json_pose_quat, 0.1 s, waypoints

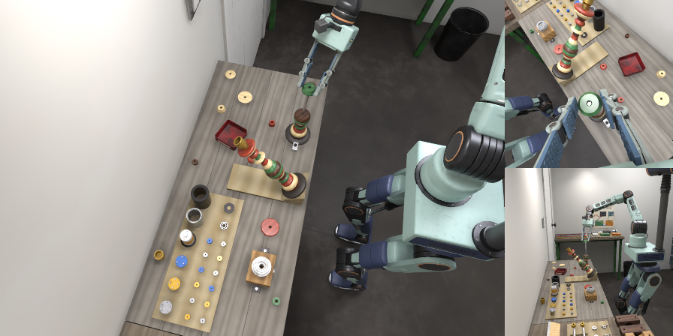R 418 -200 278, 20 49 -85, 92 -39 0, 41. Base. Camera 443 466 1077, 9 -42 -91, -97 -23 1
{"arm": {"position": [0.418, -0.200, 0.278], "rotation": [0.154, -0.800, -0.532, -0.230], "gripper": 0.041}, "base": [0.000, 0.000, 0.000]}

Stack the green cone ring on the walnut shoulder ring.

{"arm": {"position": [0.418, -0.200, 0.218], "rotation": [0.155, -0.802, -0.530, -0.227], "gripper": 0.030}, "base": [0.000, 0.000, 0.001]}
